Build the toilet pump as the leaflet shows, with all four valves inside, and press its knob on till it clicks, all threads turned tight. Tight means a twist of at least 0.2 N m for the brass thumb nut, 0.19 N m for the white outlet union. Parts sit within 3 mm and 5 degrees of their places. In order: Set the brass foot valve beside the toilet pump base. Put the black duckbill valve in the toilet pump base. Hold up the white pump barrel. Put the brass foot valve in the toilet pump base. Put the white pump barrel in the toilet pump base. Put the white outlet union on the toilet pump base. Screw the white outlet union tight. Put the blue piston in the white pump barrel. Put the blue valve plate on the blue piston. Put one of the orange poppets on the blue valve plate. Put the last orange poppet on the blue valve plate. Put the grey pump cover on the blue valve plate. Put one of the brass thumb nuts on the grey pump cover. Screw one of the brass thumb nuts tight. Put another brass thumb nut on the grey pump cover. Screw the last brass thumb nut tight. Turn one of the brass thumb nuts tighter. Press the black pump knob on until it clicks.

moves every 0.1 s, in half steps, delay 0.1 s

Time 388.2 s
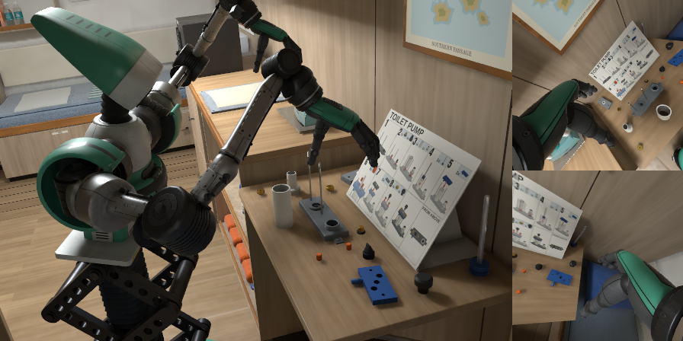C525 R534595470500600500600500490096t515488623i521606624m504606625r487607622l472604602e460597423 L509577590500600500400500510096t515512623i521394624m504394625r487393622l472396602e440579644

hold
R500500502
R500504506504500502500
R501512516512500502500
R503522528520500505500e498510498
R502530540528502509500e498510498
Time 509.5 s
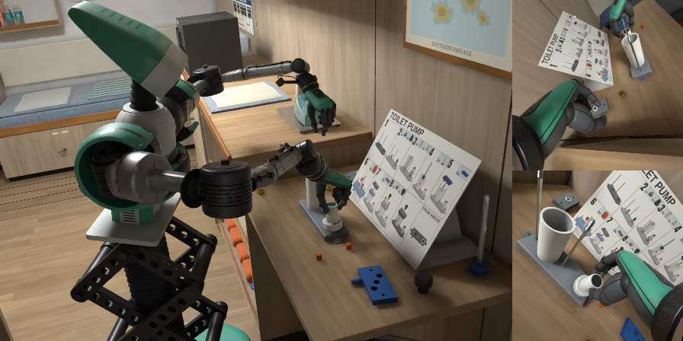C525 R538661538500600502594499535024t514526624i524565625m506564625r490542556l478541551e480598453 L540642627499600501444499583012t515472624i515434626m506456574r490460566l478461560e450601668

R504500500498614500500e537506579
R504498500498614500500
R504498500498614502500e532510597
R504498500498614502500
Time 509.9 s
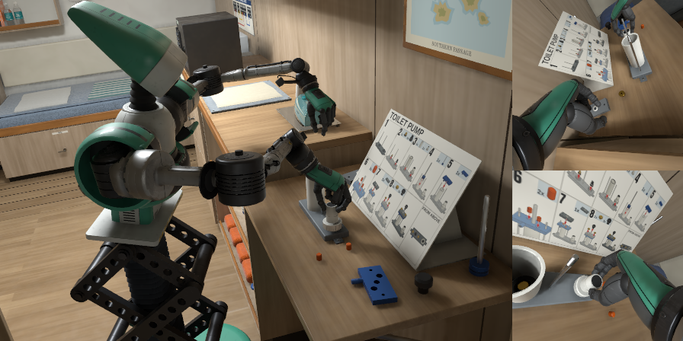C525 R537661538501600503592500461024t513525624i523565625m506564625r490543556l478542551e487600469 L540642627499600501444499583012t515472624i515434626m506456574r490460566l478461560e450601668

R504498500498602502500
R504498500498580502500t507519495i499493498e509512570
R504498500498550500500
R504496498498524500500
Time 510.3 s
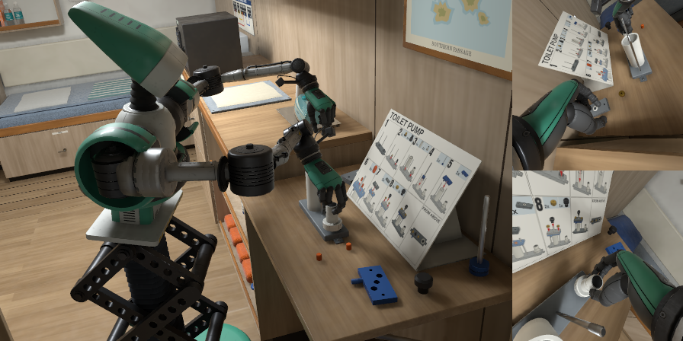C525 R537662538501600503552502414024t512525624i523564625m506564625r490543556l478542551e489603482 L540642627499600500444499583012t515472624i515434626m506456574r490460566l478461560e449601668

hold
R504498498t509519495
hold
R502500500500500500500
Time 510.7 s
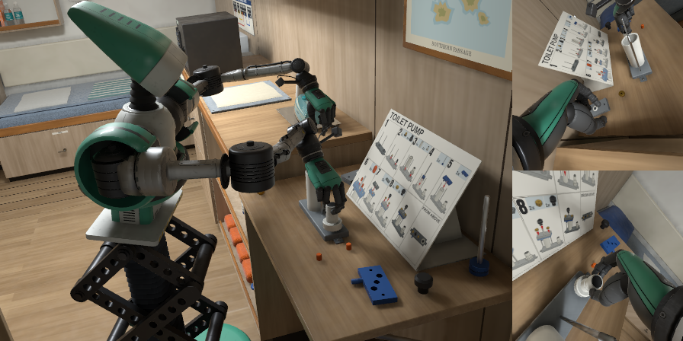C525 R537662538501600502547502412024t512525624i523564625m506564625r490543556l478542551e489603483 L540642627499600500444499583012t515472624i515434626m506456574r490460566l478461560e449601668

R502500500
hold
hold
R506498500t506515496i499493498m500496498
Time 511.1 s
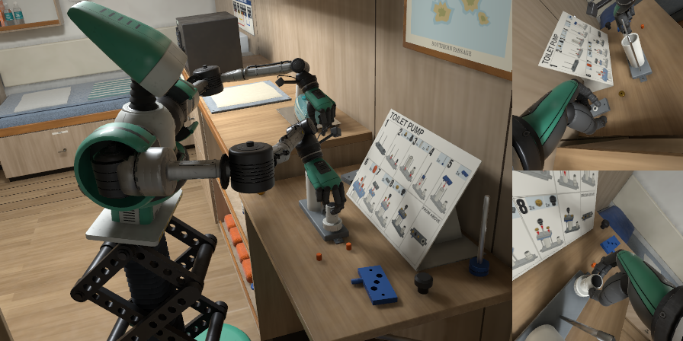C525 R537662538501600503547502412024t514525624i523565625m506564625r490543556l478542551e489603483 L540642627499600500444499583012t515472624i515434626m506456574r490460566l478461560e450601668

Rt502506499i500497499m500498499
R506498500498500502500t500499500i500501500m500501500
Rm500501500
R504498500t501499500i500502500m500502500
R502498498500496500500t502499500i500503500m500503500
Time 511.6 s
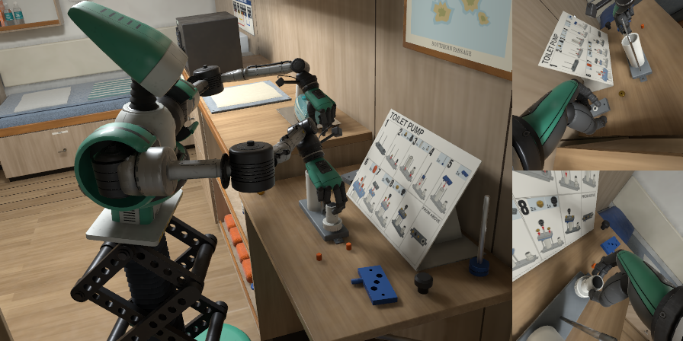C525 R538662538501600502547501412029t512522624i523566625m506566625r490543556l478542551e489603483 L541642627499600500444499583012t515472624i515434626m506456574r490460566l478461560e450601668

R500498498500476500500t502496500i500506500m500507500r500499501l500500501
R500498498500452500500t502493499i500508500m500509500r500498504l500498504
R500500500500422500500i500507500l500499503e491478436
R500500500500398500500t501498500m500504501r500499507l501498505
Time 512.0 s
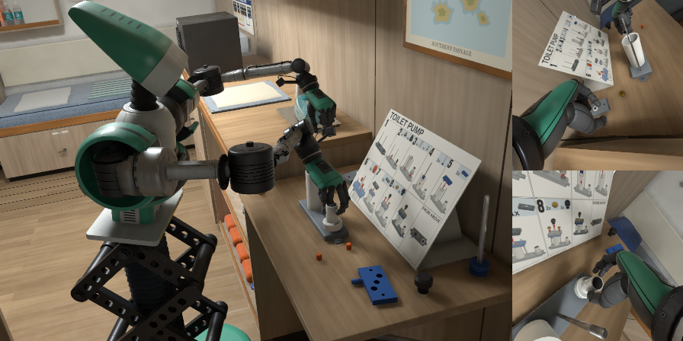C525 R538661538501600502572501430043t515516624i524574625m506574625r490541559l478540554e488601476 L541642627499600500444499583012t515472624i515434626m506456574r490460566l478461560e450601668

R500500500500386500500t500501501r500499505l501500503
R500500500500384500500r500499504l500500503e468486405
R498500500500382498500r500500502l500500502
R498500502502384498500t500501500r500500502
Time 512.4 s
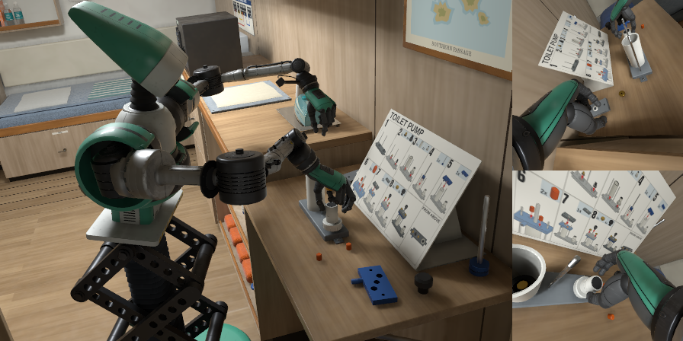C525 R538661538500600501600500502044t515517625i523576625m506576626r490540564l478540557e483598458 L541642627499600500444499583012t515472624i515434626m506456574r490460566l478461560e449601668

R498500502502392500500l500500501e468500441
R500500500502402500500l500500501e479488465
R502498500502410500500
R502500500502416500500
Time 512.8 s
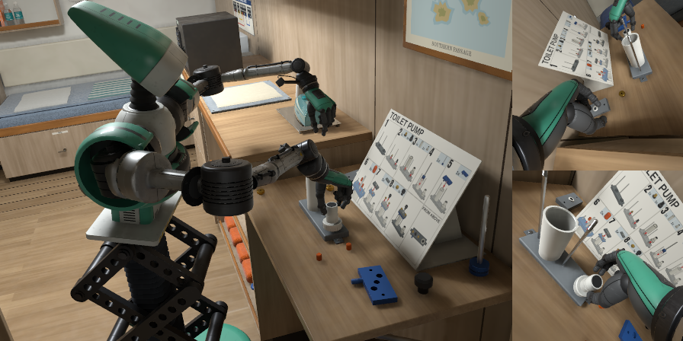C525 R538662538500600500575499566043t515518625i523576625m506576626r490540566l478540559e478597449 L541642627499600500444499583012t515472624i515434626m506456574r490460566l478461560e450601668

R500498502502418500500
R500500502504424500500l501499501
R498500502504432500500
R500500500502450500500
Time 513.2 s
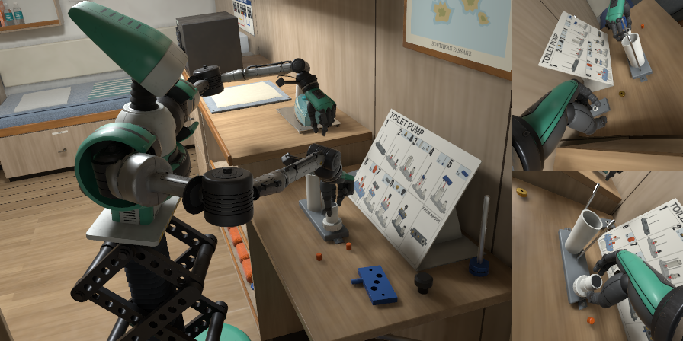C525 R538661539501600502532498595043t515518625i524576625m506576626r490540566l479539560e479604450 L541642627499600500444499583012t515472624i515434626m506456574r490460566l478461560e450601668

R500498500500474500500
R500498502500492500500
R498500500
hold
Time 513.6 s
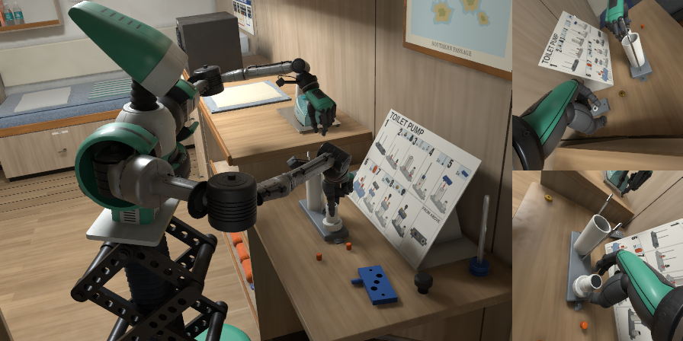C525 R538661539501600502521498598043t515518625i524576625m506576626r490540566l479539560e479606452 L541642627499600500444499583012t515472624i515434626m506456574r490460566l478461560e450601668

Rt500503500i500498500m500497500
Rt500509500i500492500m500491500
Rt500512500i500489500m500488500
R500500500500502500500t500512500i500489500m500487500
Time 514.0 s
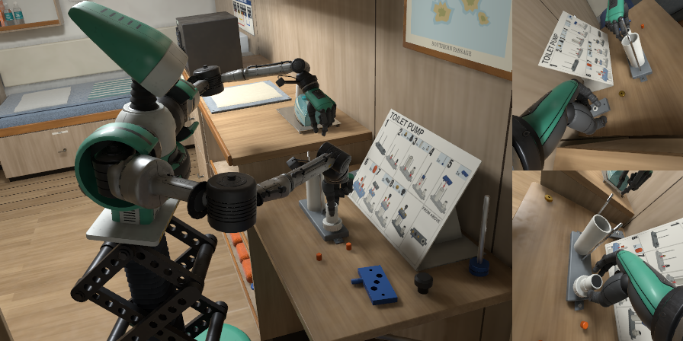C525 R538661539501600502521498598033t515522625i524571625m506570626r490540566l479539560e479606452 L541642627499600500444499583012t515472624i515434626m506456574r490460566l478461560e450601668

Rt500499499i500490500m500494499
R500500502500502500500t500504499i500499500m500499499
Rt501515496i499496498m500495497r500500499l500500499
R500500498500502500500t503526493i498493497m500492497r500500497l500500497
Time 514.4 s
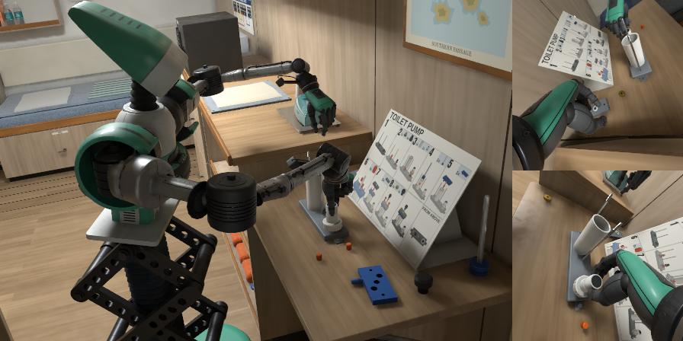C525 R538661539500600502522498597026t515523625i524565626m506563625r490540566l479539560e479606452 L541642627499600500444499583012t515472624i515434626m506456574r490460566l478461560e450601668

Rt503532489i498488496m500488495l501500497e500490500
R500498502500502500500r500500497
R500498502500506500500i498487496r500500497l501501497
R500498502500520500500
